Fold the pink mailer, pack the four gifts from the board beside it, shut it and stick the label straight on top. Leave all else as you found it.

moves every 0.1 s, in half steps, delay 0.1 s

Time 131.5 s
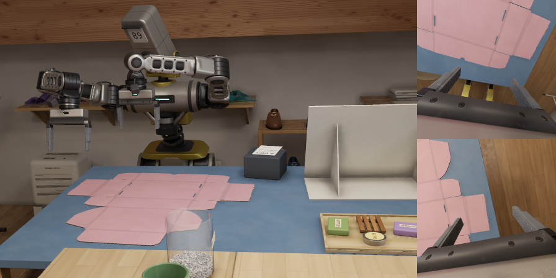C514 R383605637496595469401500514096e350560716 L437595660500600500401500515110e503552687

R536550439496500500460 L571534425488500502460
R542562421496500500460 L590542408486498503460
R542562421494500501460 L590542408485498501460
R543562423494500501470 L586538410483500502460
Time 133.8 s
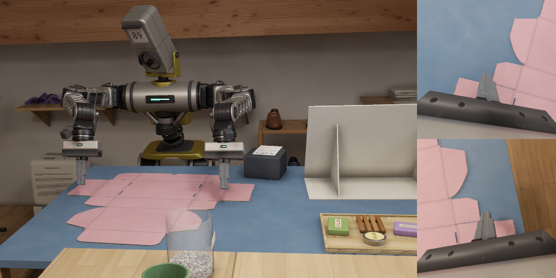C514 R397625612495593464401500514000e375574700 L503625590495591460401500514000e524578682

R510556502 L491556505
R507556501 L493556504
R503534501 L496534502
R500516500 L498516501
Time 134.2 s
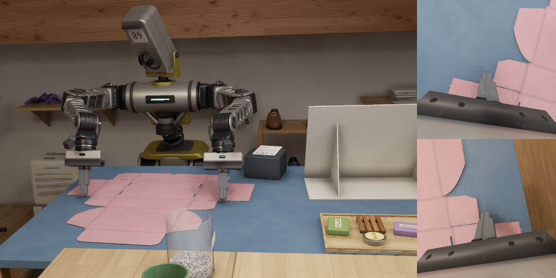C514 R399635612495593464401500514000e375578699 L502635591495591460401500513000e525582682

R500506500
hold
hold
R505504504 L498504505
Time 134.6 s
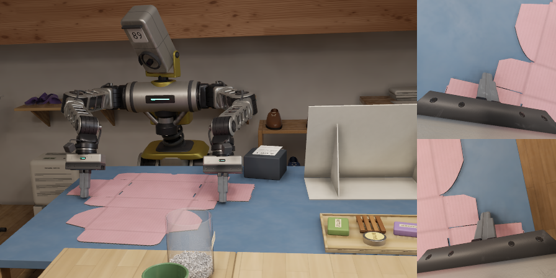C514 R399636612495593464401500514000e375579699 L502636591495591460401500513000e525582682

R507506510 L495504512e517492507
R498506514 L486506516e514490506
R486506516 L475506517
R466506525 L459506526
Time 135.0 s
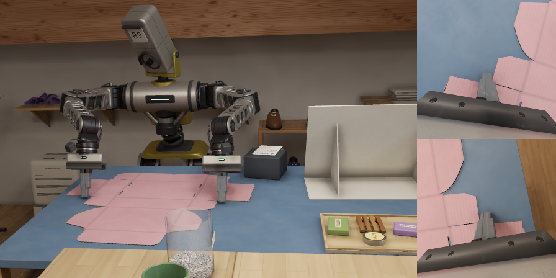C514 R399636614495593463401500513000e371578700 L501636593495591459401500513000e528581683

R448508534 L445506538
R435508545e431482532 L436506551
R434508555 L438506562
R442508566 L445506576
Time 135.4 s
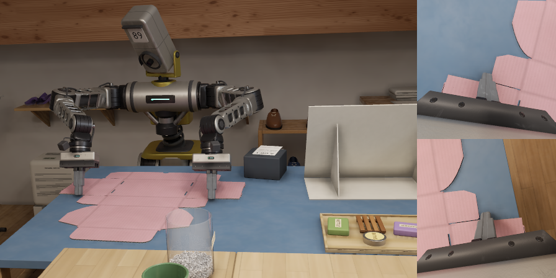C514 R390635621496593463401501513000e357574707 L491636601495591459401501513000e532578685

R455508573 L459506585
R466510578 L473506591
R478510579 L484506594
R489510578 L494504591
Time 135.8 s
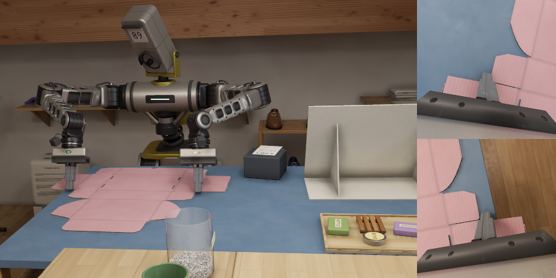C514 R381635635495593462401500513000e344572717 L483636619495591459401500513000e541575689

R497510572 L501506583
R502510555 L505506561
R502506539 L507500539
R499482519 L508478516e510484511
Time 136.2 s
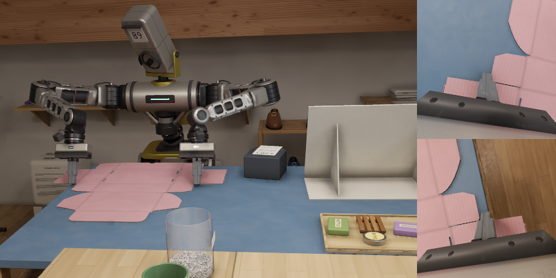C514 R381635647495592462401500513000e338571724 L483636634494591459401500514000e547574694

R493458504 L507454496
R493462495 L504460491500500500500
R499486498
R500500500
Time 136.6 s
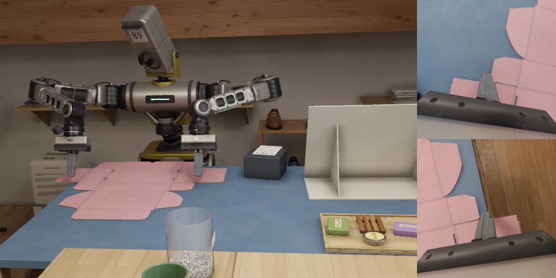C514 R380629649495593463401500514000e338569725 L485629634495591460401500514000e548571695

hold
R499498498503500496522 L497496506
R500490491503498480500 L485480540504500500500
R500482482505494461532 L471466574509500500500
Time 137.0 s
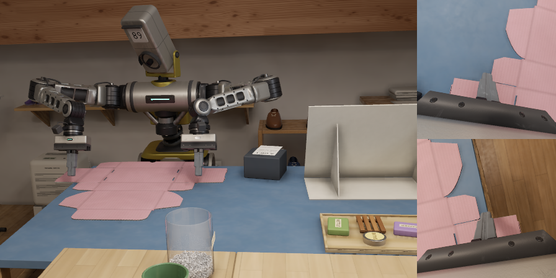C514 R380629648498594465401502513022e337570725 L484628636495592460401500514000e548570695

R501484479504492448500 L457474595511500499500
R502492478504492444505 L447494602512500498500
R502498478505492441500 L443504607511500499500e470478486
R504502478505492441500 L441504607511500499500
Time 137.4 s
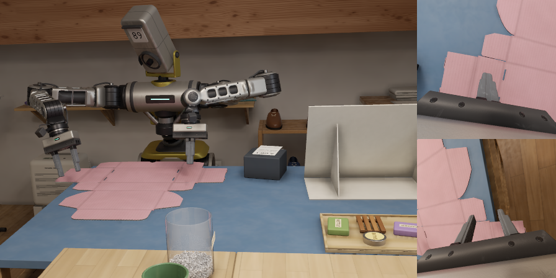C514 R380626644535589469408539509050e334578728 L474624656495594467401500514000e545566694

R504504478505492441500 L443504607511498499500
R507506478504492444500 L444504601511498499500
R507504483503494458500e517550477 L458502579508500498500
R505502488502494470500e520558483 L471502556508500498500
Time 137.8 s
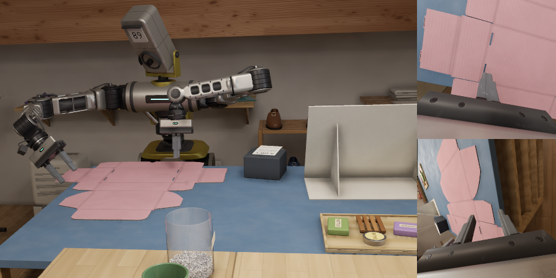C514 R381627639570567476432573506050e336590724 L463625678496596474401500513000e535562690

R506500490501494477500e527568482 L476502544
R504502491502496478500e535576481 L477502542504500500500
R503502492502498478500e540570481 L476506544506500499500
R500504496502500486500 L468530551509500500500
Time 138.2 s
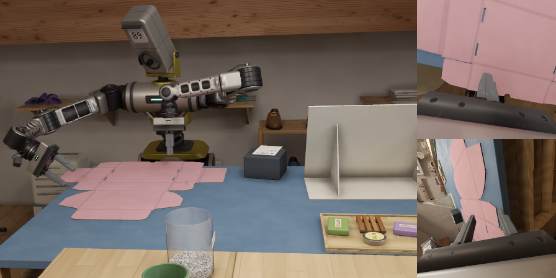C514 R382627637582553480446584506050e343605720 L457625688498597477401500512000e528560687

R499502498502500495500 L462554553511500499500e441516477
L476550535e457516482
L490532512503500501500e482514491
L499522503e495512496
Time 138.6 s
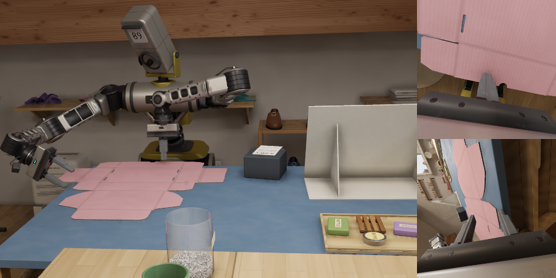C514 R382628637584550480450587506050e344606719 L451634697499598483401501512000e519563684

L500518500
L500512500
R504500498
R523500497500496500500
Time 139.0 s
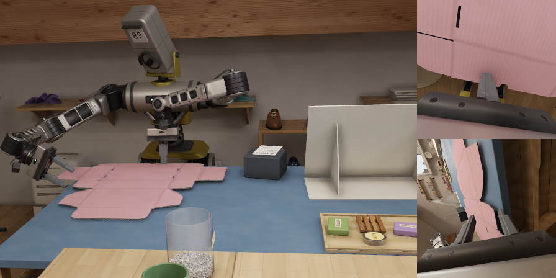C514 R382628637584550480450587506050e344606719 L451637697498598483401500512000e519564683

R545502495502494499500
R555502494504494500500
R551502494504494500500 L500502500
R532500497 L500486500
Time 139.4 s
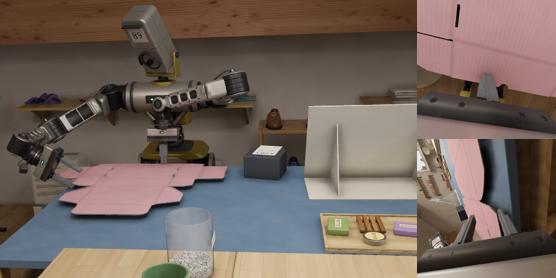C514 R391628636585550484450586506050e349606716 L451637697498598483401500512000e518564683

R511502499 L499468494500500500537
L493452461497500499500
L487452423497500499540
L482478401496500497536
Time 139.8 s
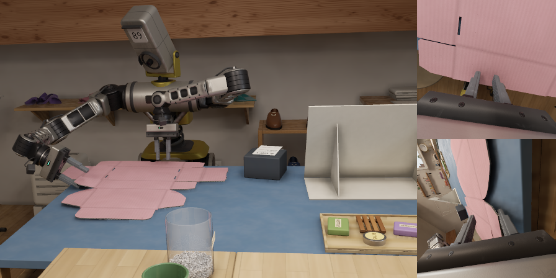C514 R394628635585550486450587506050e349606715 L450630691498598482401501512051e521561685

L479508396496500497540
L477528395496502497537e476520488
L478534401
L486540439497500499500
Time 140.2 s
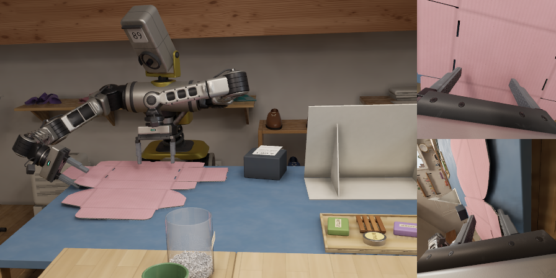C514 R394628635585550486450587506050e349606715 L446631669500598480401502513110e516566682

L496542479
L499528498
hold
hold
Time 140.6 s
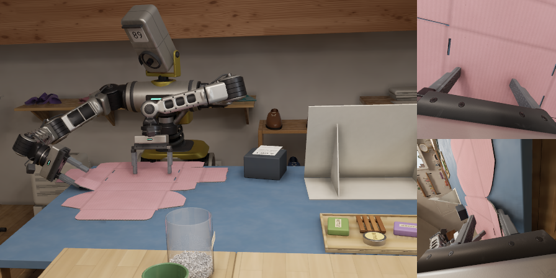C514 R394628636585550485450586506050e349606715 L444635664498598479401500513109e516568682

hold
R501500497
hold
R500500496
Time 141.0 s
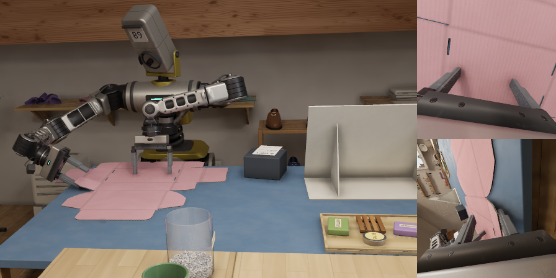C514 R394628636585550486450586506050e349606715 L444635664498598479401500513109e516568682

R499502494
hold
hold
hold
R519490493504494516496
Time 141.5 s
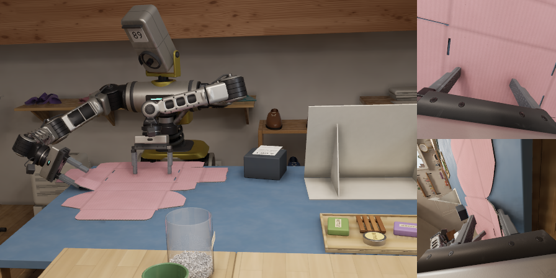C514 R394628635585550486450587506050e350606715 L444635664498598479401500513109e516568682

R534482487508490532500
R536486488508494545496
R524500494508498554500
R519504497506500560496
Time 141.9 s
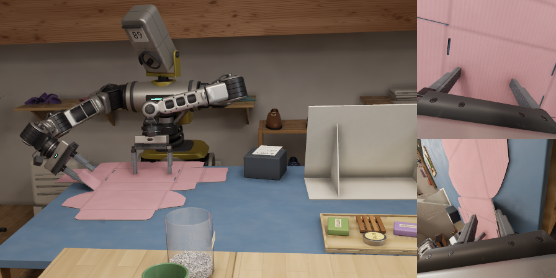C514 R400626633570571492429570507042e355596708 L444635664498598479401500513109e516568682

R518508495506500560500
R516510496506500560496
R512510496506500560500
R507508496506500560496
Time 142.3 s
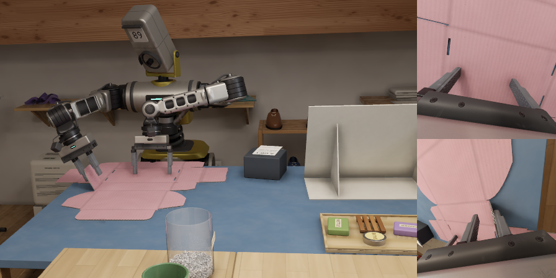C514 R403627633532595496406532510035e365586702 L444635664498598479401500513109e516568682

R501508497506500555500
R499506498504500534496
R499504498502500512500
R499502498501500502496
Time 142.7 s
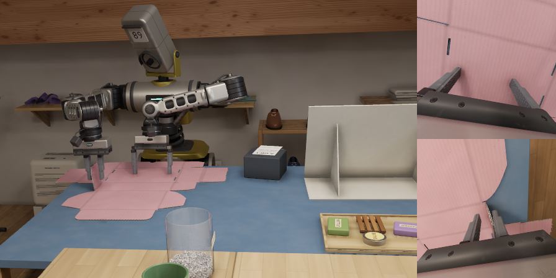C514 R404628633500600499401500510027e375582699 L444635664498598479401500513109e516568682

hold
R499502498500500500496
hold
R499502498500500500496
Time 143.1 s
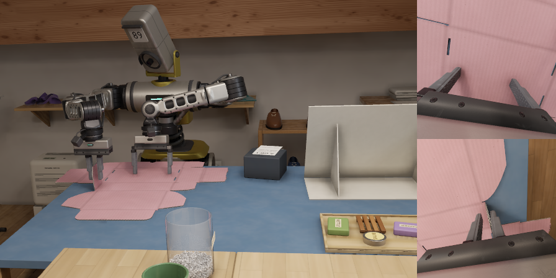C514 R404628633499600499401499510019e375582699 L444635664498598479401500513109e516568682

hold
R499502498500500500496
hold
R499502498502500499497
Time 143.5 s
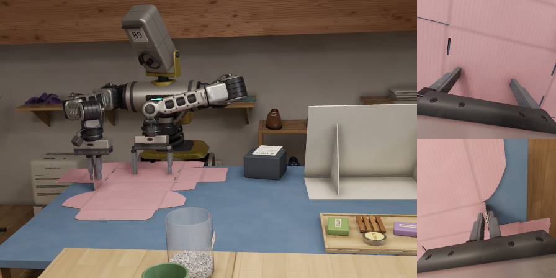C514 R404628633499600499401499510011e375582699 L444635664498598479401500513109e516568682

hold
R501502497500500500497
hold
hold
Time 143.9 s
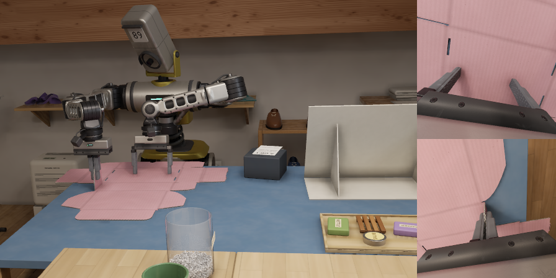C514 R404628633499600500401499510003e375582699 L444635664498598479401500513109e516568682

R501502497497500499500
R501502502485500501500e461514511
R501498506470500502506
R501496511456500503500
